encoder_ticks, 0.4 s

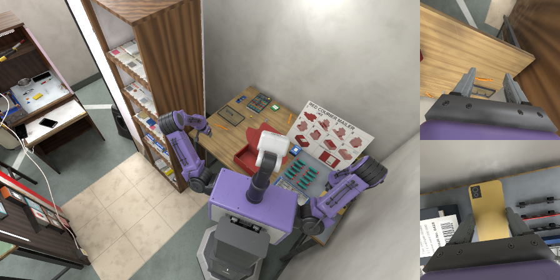R joints 149 20 -18 126 -49 -34 -30, 344 -440 200, -12 -28 -95, -92 40 -1, 69. L joints 160 35 -14 118 -36 -21 1, 485 392 265, 37 -6 -93, 18 98 0, 62. Torso joints 795. Base. Camera -334 40 1442, 54 21 -82, 37 -93 0
3742,2280,1841,3480,1485,1658,1709,69,3873,2445,1887,3389,1640,1811,2062,62,795,0,0,2048

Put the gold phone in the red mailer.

3813,2290,1836,3495,1524,1593,1689,65,3872,2445,1887,3389,1641,1811,2062,62,795,0,0,2048
